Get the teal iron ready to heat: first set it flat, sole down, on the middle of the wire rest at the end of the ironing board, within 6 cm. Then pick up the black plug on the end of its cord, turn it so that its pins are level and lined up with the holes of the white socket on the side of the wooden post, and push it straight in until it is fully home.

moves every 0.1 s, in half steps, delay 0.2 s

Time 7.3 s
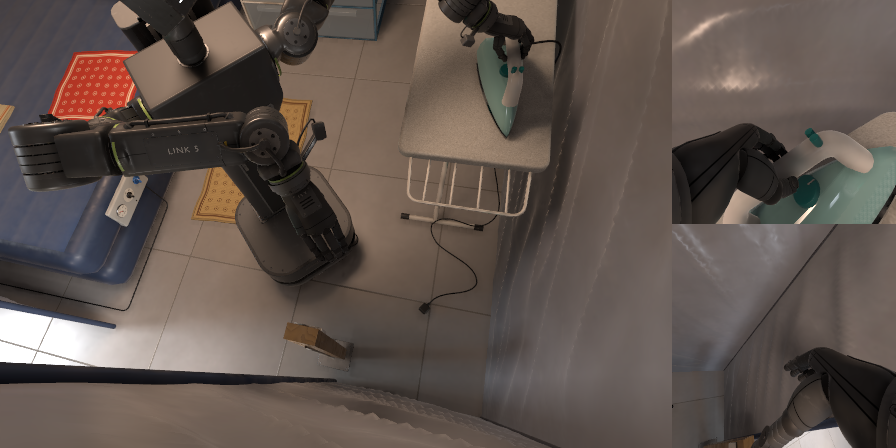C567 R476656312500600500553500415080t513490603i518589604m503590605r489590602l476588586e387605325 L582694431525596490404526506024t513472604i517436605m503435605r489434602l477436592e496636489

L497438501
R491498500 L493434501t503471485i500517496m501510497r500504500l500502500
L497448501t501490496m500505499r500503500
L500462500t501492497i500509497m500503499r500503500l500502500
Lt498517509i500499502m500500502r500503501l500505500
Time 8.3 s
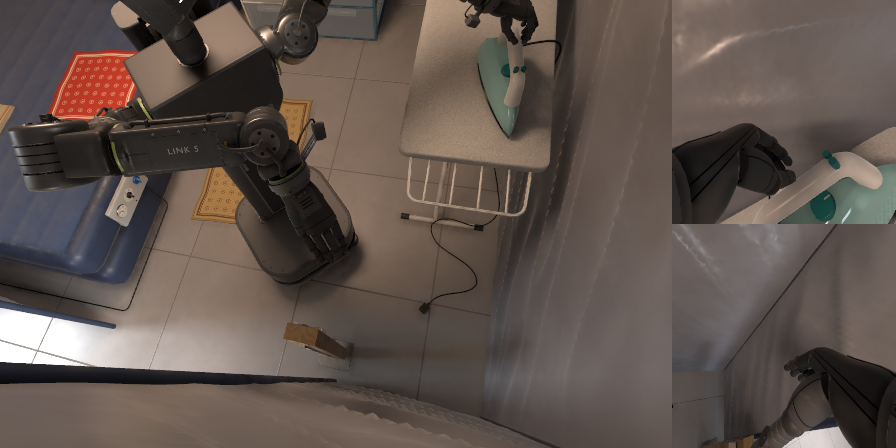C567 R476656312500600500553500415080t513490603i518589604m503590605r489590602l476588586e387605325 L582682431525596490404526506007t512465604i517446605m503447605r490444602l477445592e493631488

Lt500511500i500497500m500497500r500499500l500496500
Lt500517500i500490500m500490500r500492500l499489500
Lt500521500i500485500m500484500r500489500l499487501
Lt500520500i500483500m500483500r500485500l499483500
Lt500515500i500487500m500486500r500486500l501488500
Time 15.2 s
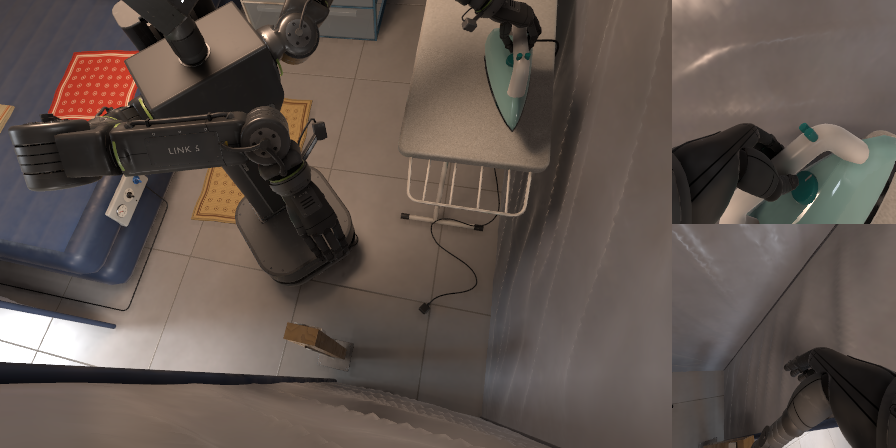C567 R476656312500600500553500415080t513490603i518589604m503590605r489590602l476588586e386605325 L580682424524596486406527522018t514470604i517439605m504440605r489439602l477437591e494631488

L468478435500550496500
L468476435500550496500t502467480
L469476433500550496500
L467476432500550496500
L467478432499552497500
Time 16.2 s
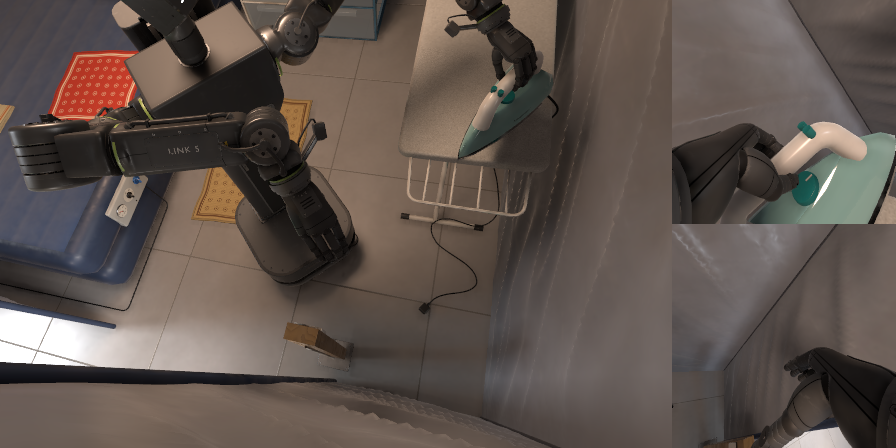C567 R476656312500600500553500415080t513490603i518589604m503590605r489590602l476588586e387605325 L569678396513596474445529578017t515469604i517439605m503440605r490440602l477439591e505642484

L467506432506550496500
L467508432506550496500
L469508433506550496500
L469506433506550496500
L470506431506550496500t499468482i501519494r500505499l501503500
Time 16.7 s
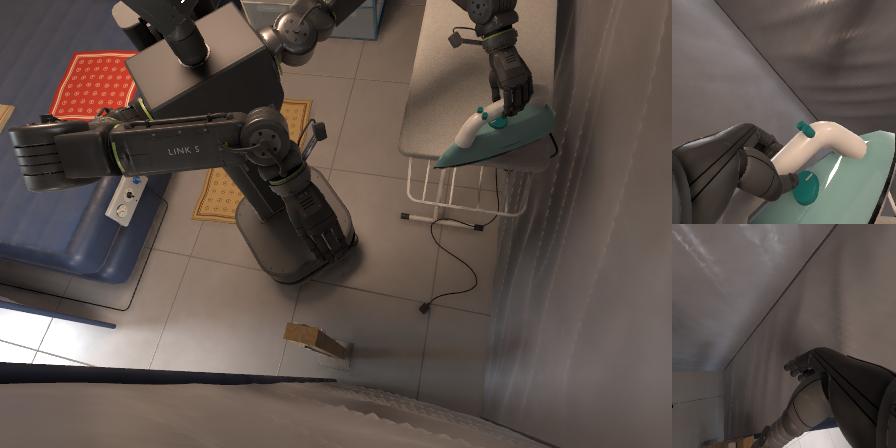C567 R476656311500600500553500415080t513490603i518589604m503590605r489590602l476588586e387605325 L564680383506597475473526593017t515469604i517439605m503440605r490440602l477439592e514650477

L469508433504548495500
L470508436504548495500
L472512441505544498500
L474514446505540498500
L478520457503532497500
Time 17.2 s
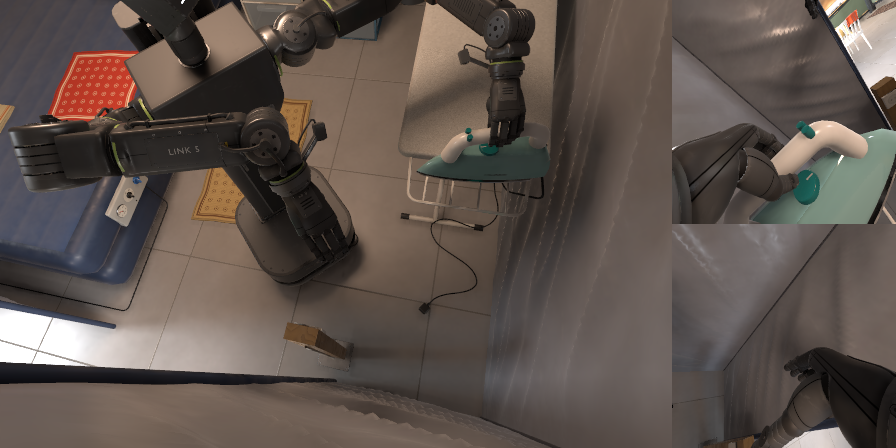C567 R476656311500600500553500415080t513490603i518589604m503590605r489590602l476588586e386605325 L558685368499598479511521597017t514469604i518439605m504441605r489440602l477439592e526662460

L482526467502524496500
L487530481501514498500
L491528491501508498500
L494516499
hold
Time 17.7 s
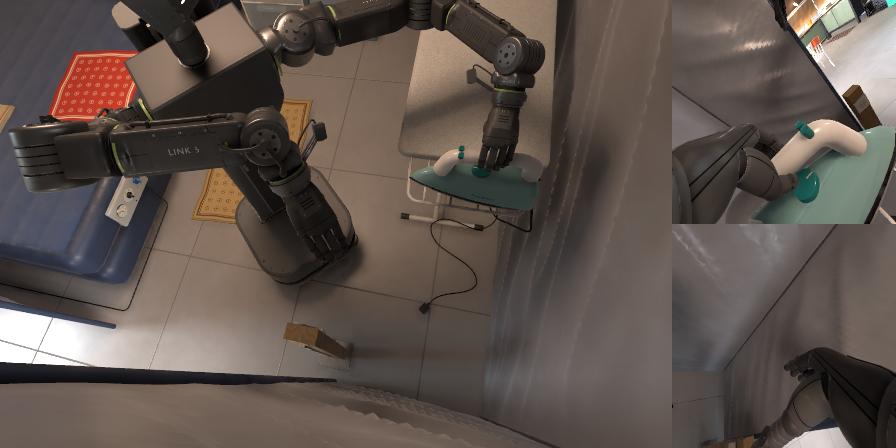C567 R476656311500600500553500415080t513490603i518589604m503590605r489590602l476588586e386605325 L555691360496598482529519594017t514469604i518440605m504441605r489440602l477439592e529666452

hold
L495490502
Lt498468481i499517495l502502500
hold
hold
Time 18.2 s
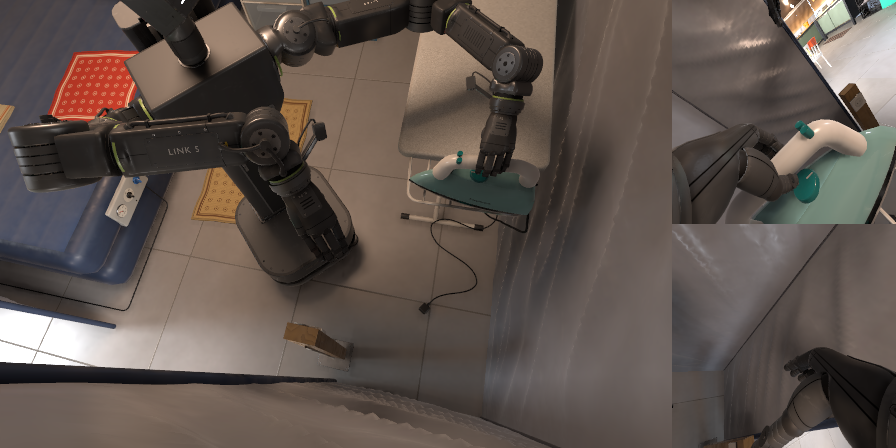C567 R476656311500600500553500415080t513490603i518589604m503590605r489590602l476588586e386605325 L555694360496598482530518594017t514469604i518440605m504441605r489440602l477439592e529667451

hold
L495488502t499468482r501506498l501501500
hold
hold
L494488504
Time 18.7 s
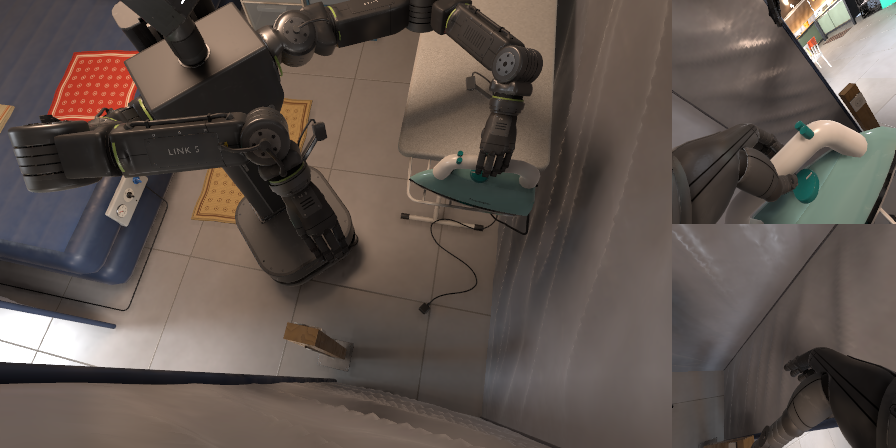C567 R476656311500600500553500415080t513490603i518589604m503590605r489590602l476588586e387605325 L555694359496598482530518594017t513469604i518440605m504441605r489440602l478438592e529667451

hold
hold
L495488502l500501500
hold
hold
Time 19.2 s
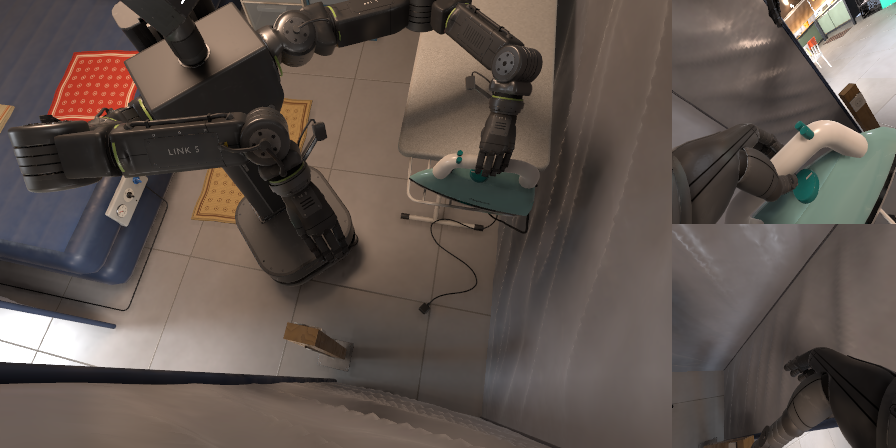C567 R476656311500600500553500415080t513490603i518589604m503590605r489590602l476588586e387605325 L555694360496598482530518594017t513469604i518440605m504440605r489440602l478438592e529667452

L496498500499502497500
L496508500498504495500
L496516500497504492500
L497520501497504492500
L497522501
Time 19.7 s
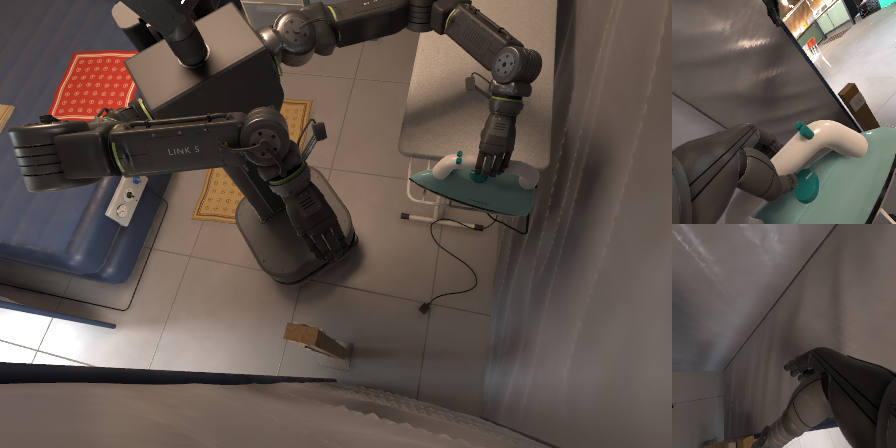C567 R476656311500600500553500415080t513490603i518589604m503590605r489590602l476588586e387605325 L555696359498598482532518593017t513469604i518440605m504440605r489440602l478438592e528668452

L497520503498502495500
L495516502t500469483l499501500
L495512502
hold
Lt502470484i499517495m500508498l500503499
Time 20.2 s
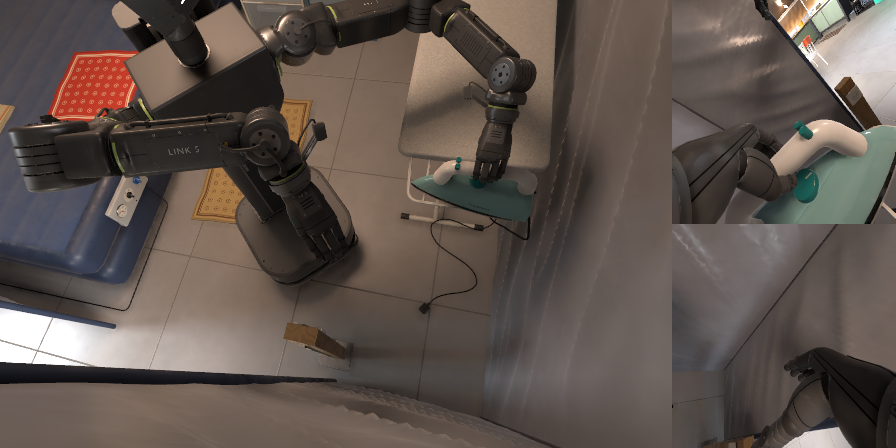C567 R476656312500600500553500415080t513490603i518589604m503590605r489590602l476588586e387605325 L555702359501598481534518592015t512468603i518441605m504441605r490440602l477438592e528668453

Lt503473485m500506498r500505499l501504499
hold
Lt504474486m500503499l501505500
hold
hold
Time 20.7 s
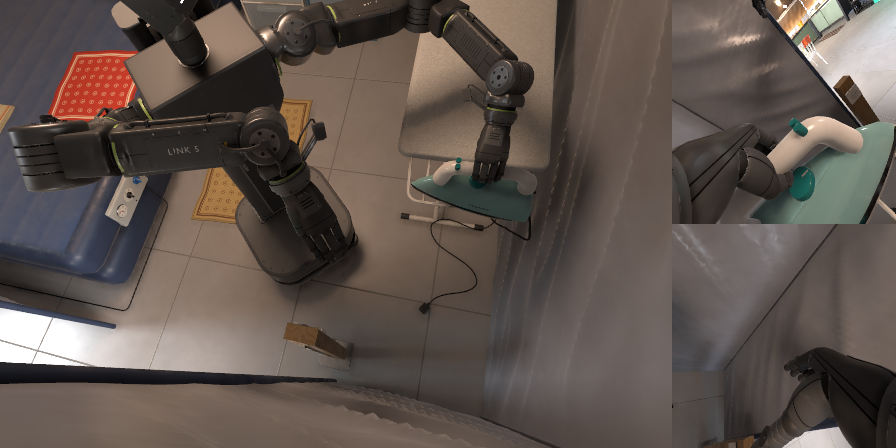C567 R476656311500600500553500415080t513490603i518589604m503590605r489590602l476588586e387605325 L555703359501598481534518592008t510464602i517443604m504446604r490443602l476438591e528669453

L496500500500500500500t501486494i500508498m500501499r500502500l500502500
Lt499500500i500501500m500500499r500499500l500499500
Lt499501500i500499500m500499500l500498500
Lt500501499i500498500m500498500r500497500l500497500
Lt500501499i500498500m500497500r500497500l500497500
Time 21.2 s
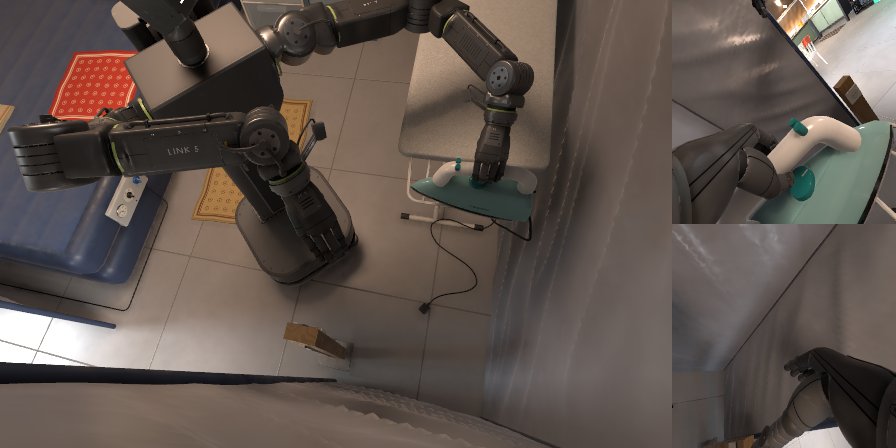C567 R476656312500600500553500415080t513490603i518589604m503590605r489590602l476588586e387605325 L555703359501598481534518592010t511466603i517442604m504446604r490443602l476439591e528669452

Lt500501499i500498500m500497500r500497500l500497500
Lt500515501i500491501m500491501r500492500l500492500
Lt501526501i500485501m500486501r500487500l501490500
Lt502525502i501482501m500483501r500484500l500487498
Li501489501m500490501r500490500l500493499
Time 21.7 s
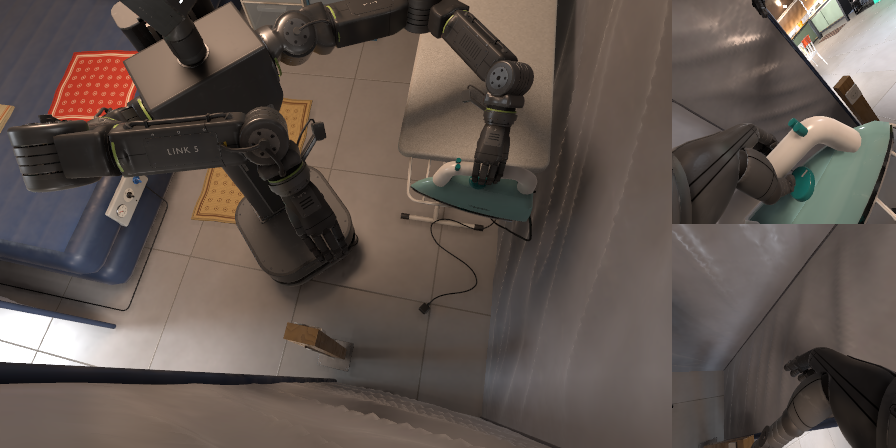C567 R476656312500600500553500415080t513490603i518589604m503590605r489590602l476588586e387605325 L555703359501598481534518592026t511475603i517435605m504438604r490436602l476431592e528669452

Li501496500r500497500l500498500
Li500502500l501502501
R493488501499498497500 L497482503i500503500
R487468499496496494500 L497458505i500503500l500501500
R479442497492494490500 L495426506
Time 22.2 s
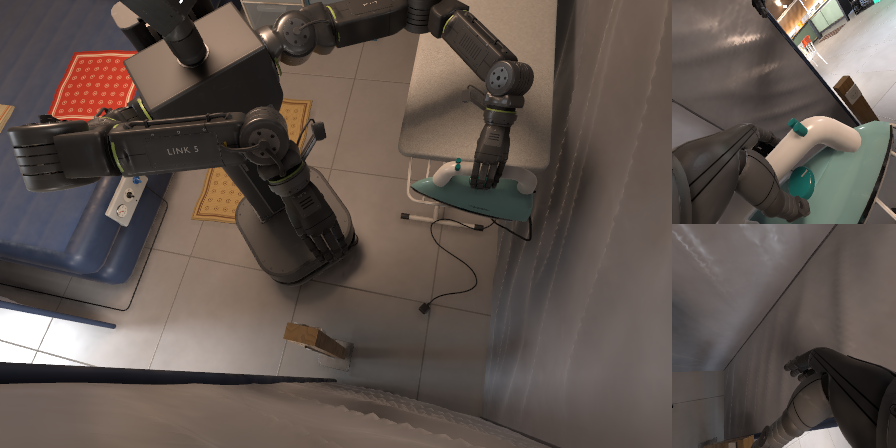C567 R476656312500600500553500415080t513490603i518589604m503590605r489590602l476588586e387605325 L555703359501598481534518592060t513496605i518423606m504425606r490425602l477423591e528669452

R471418496490492484500 L494400508
R463398494485488480500e437478508 L474392499498494499500
R457382493485486475500e427478510 L445402486496488498500
R455370492483486475500e422480511 L411430468495480497500
R453364492482484472500e426486508 L387460454495476497500
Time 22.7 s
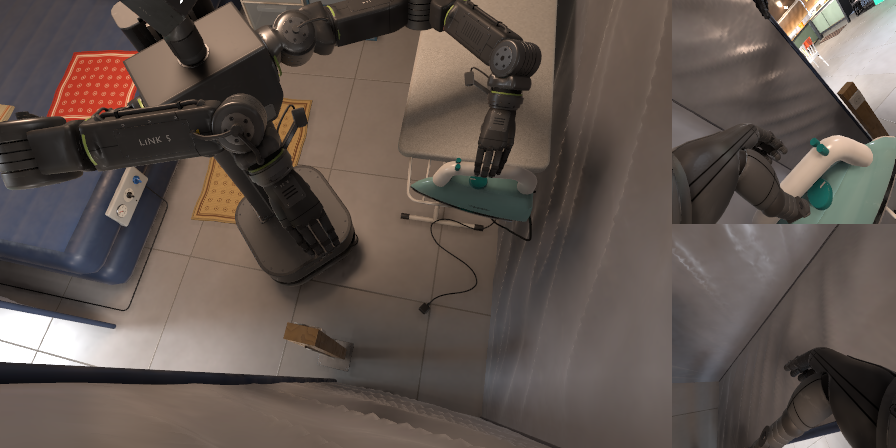C567 R472644311508600495556491418080t513490603i518589604m503590605r489590602l476588586e379602326 L554689360501598481533518593059t513496605i518425606m504425606r490425602l477427592e528666452

R453362492481484474500e430492508 L372486448492474498500
R454362490479484473500e436496506 L366498443492472498500
R454364490481486474500e445500505 L366502443490472498500
R456370491481486474500e452500504 L365504440490472498500e515514448
R459382492483486475500e459502503 L365502440490472498500
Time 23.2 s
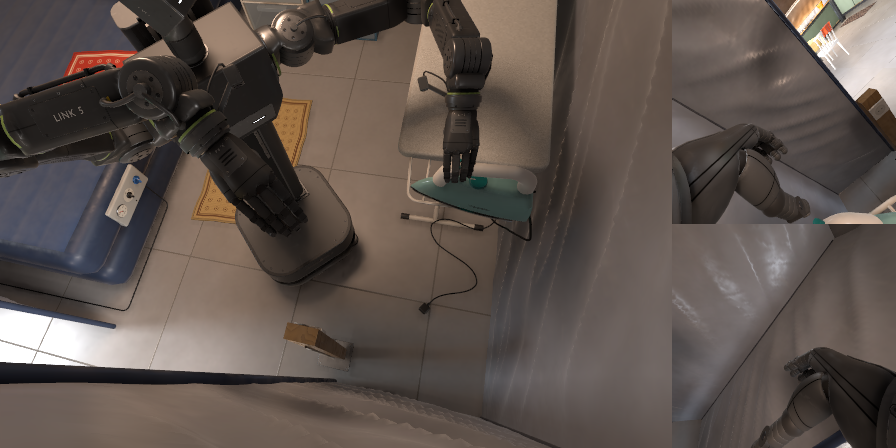C567 R463614308529594483562468428080t513490603i518589604m503590605r489590602l476588586e361599328 L531681350508597478516521597059t513496605i518425606m504425606r490425602l477427592e529665452

R463396494486488478500e468502503 L365502440490472498500
R468410494487490481500e477502503 L366502443490470498500
R472424494490492484500 L366502443490470498500e508518354
R479444497492494488500 L374504444490468498500e501478351
Re494502499 L382510450488468497500e492412360
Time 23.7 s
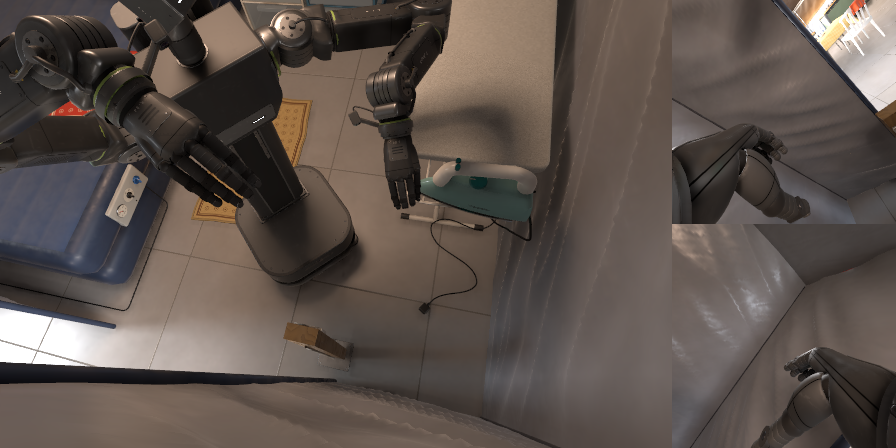C567 R457593307544587477561452437080t513490603i518589604m503590605r489590602l476588586e355600329 L506682339514596475498526597059t513496605i518425606m504425606r490425602l477427592e531669437

R493486501497498497500 L393514455488466497500e473338368
L399522460488464497500e434270366
L410528465489458495500e376238357
L423530467490454493500e324256357
L431528468488452492500e294308370
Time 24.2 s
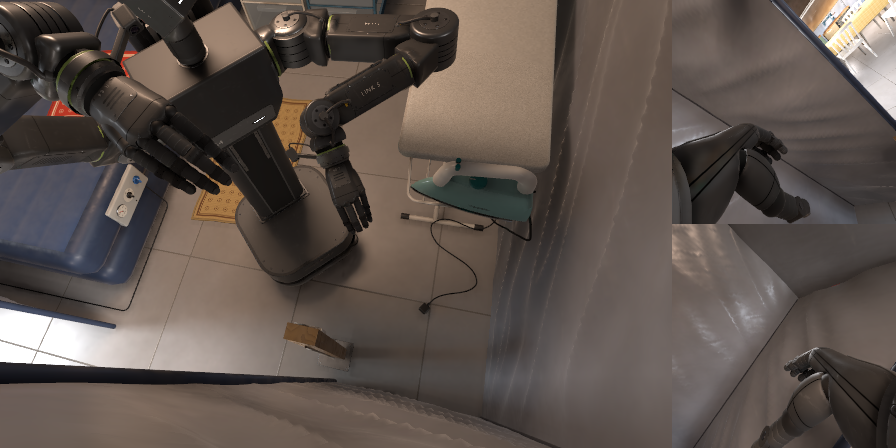C567 R455586306549584475560447441080t513490603i518589604m503590605r489590602l476588586e354600329 L481685328521593472477533592059t513496605i518425606m504425606r490425602l477427592e528649407

L436524471490458493500e294370392
R498498504 L439522474489462495500e314422412
L448520478493470497500e348458434
L455516484493476497500e379480451
L469510490496484498500e423492471
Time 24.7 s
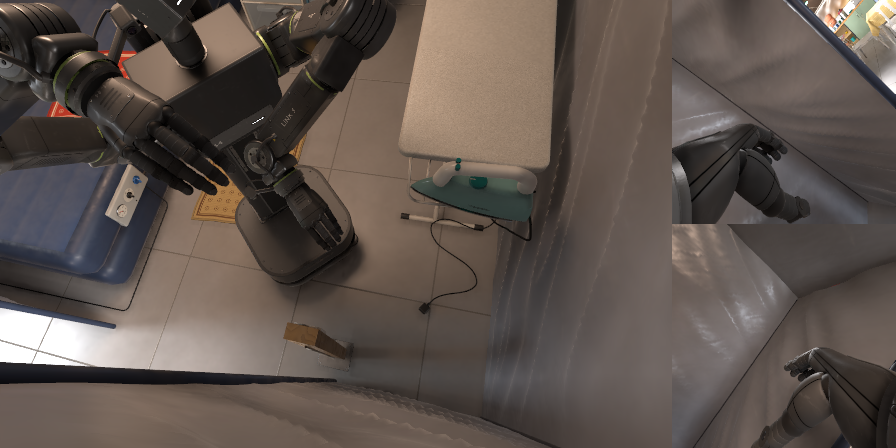C567 R455586306549583475560447441080t513490603i518589604m503590605r489590602l476588586e354600329 L466691320535590473451542577059t513496605i518425606m504425606r490425602l477427592e484610379

hold
hold
L499500502
hold
hold
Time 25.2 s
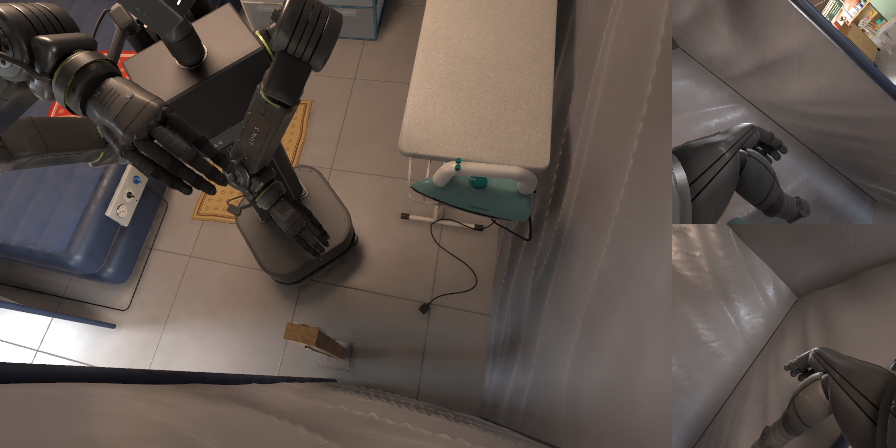C567 R455586306549583475560447441080t513490603i518589604m503590605r489590602l476588586e354600329 L461693318538589474445544571059t513496605i518425606m504425606r490425602l477427592e475609375

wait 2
R500498504 L503500503
R501498507 L505500504
hold
L503500503
R500498504
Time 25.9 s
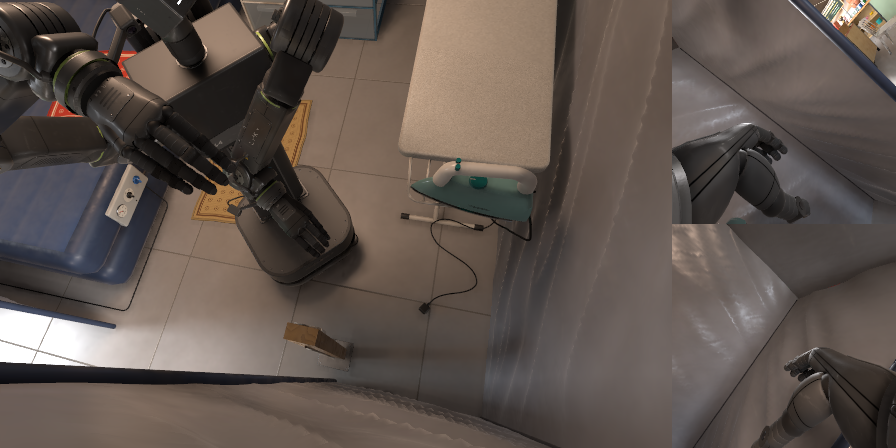C567 R455586306549583475560447441080t513490603i518589604m503590605r489590602l476588586e354600329 L461693318538589474445544571059t513496605i518425606m504425606r490425602l477427592e475610375

hold
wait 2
R500504504 L499504502
R500512504e501514498 L499512502e500514500
R501522503e503524499 L501522503e500524500
R499532502e503536499 L501534503e501536503
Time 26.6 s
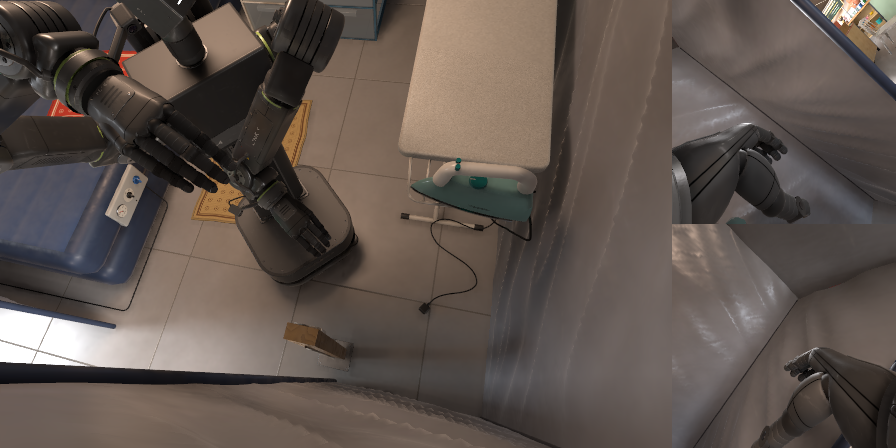C567 R455586306549583475560447441080t513490603i518589604m503590605r489590602l476588586e353600329 L461694318538589474445544571059t513496605i518425606m504425606r490425602l477427592e475610375

R501542503e503546499 L501542503e502544501
R500552504e501552498 L501552503e501554498
R500562504e497558497 L499562502e501560494
R500566504e497558497 L499564502e499562493
R499562502e499558497 L499560502e500560496
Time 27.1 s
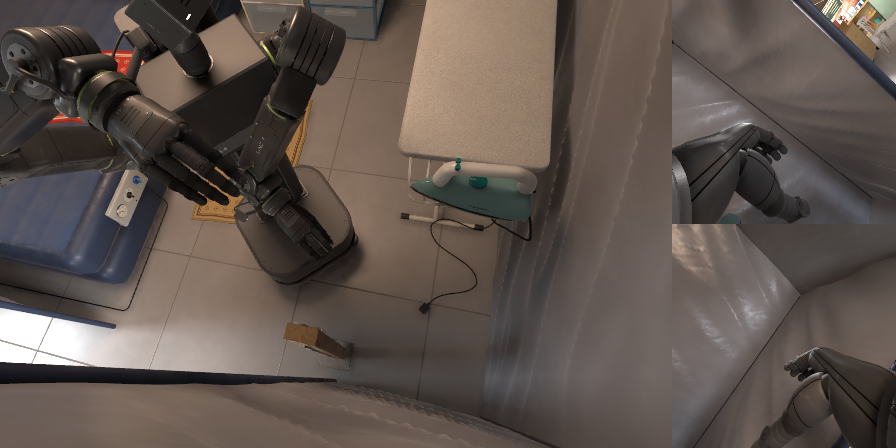C567 R455596306549583475560447441080t513490603i518589604m503590605r489590602l476588586e353609329 L462703318538589474445544571059t513496605i518425606m504425606r490425602l477427592e475619375

R501558503e501558498 L501558503e501558498
R500554504e501556498 L501556503e501558498
R500552504e503554499 L500552504e502556501
R500552504e503554499 L499552502e502556501
R501554503e503556499 L499554502e500556500
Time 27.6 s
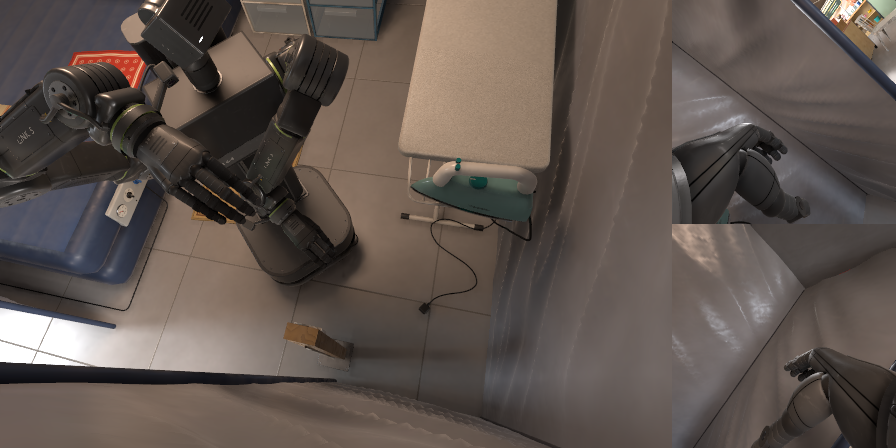C567 R455608306549583475560447441080t513490603i518589604m503590605r489590602l476588586e353621328 L462716318538589474445544571059t513496605i518425606m504425606r490425602l477427592e475631374

R501554503e503556499 L499554502e500556500
R501556503e501556498 L501556503e501556498
R500554504e501554498 L501554503e502554501
R500552504e503554499 L501552503e502554501
R500552504e503556499 L501554503e502556501
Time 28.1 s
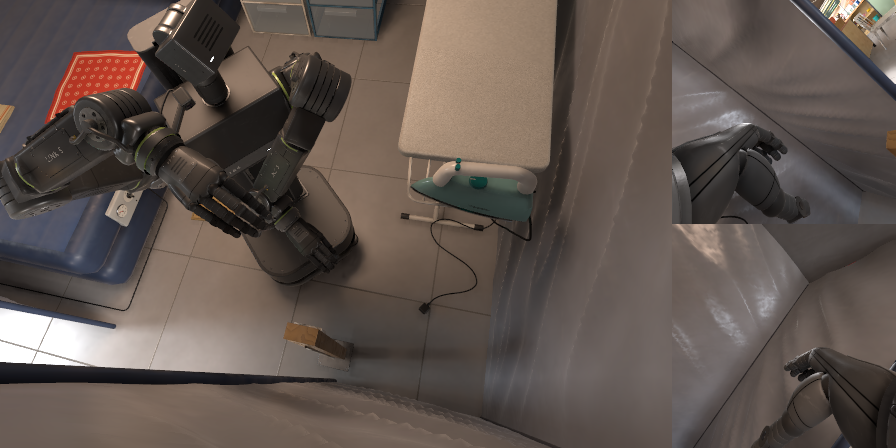C567 R455619306549583475560447441080t513490603i518589604m503590605r489590602l476588586e353630328 L461726318538589474445544571059t513496605i518425606m504425606r490425602l477427592e475641374

R501554503e501556498 L499556502e503558499
R501554503e501556498 L499554502e501556498
R499552502e501554498 L499550502e502554501
R498552504e501554498 L501550503e500554500
R498550504e503554499 L501550503e501552503
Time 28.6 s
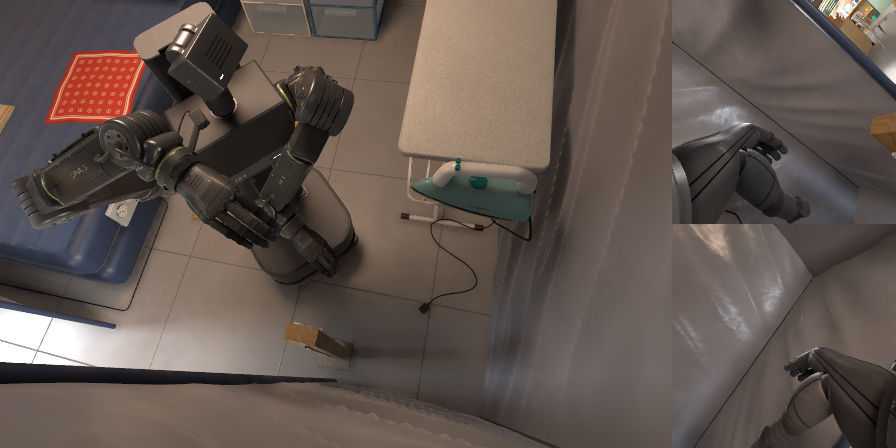C567 R455631306549583475560447441080t513490603i518589604m503590605r489590602l476588586e353644328 L461739318538589474445544571059t513496605i518425606m504425606r490425602l477427592e475654374

R500554504e503556499 L501554503e500556500
R501554503e503556499 L499554502e500556500
R501556503e503556499 L499556502e501558498
R501554503e503556499 L499554502e501556498
R501552503e502554501 L501554503e502556501
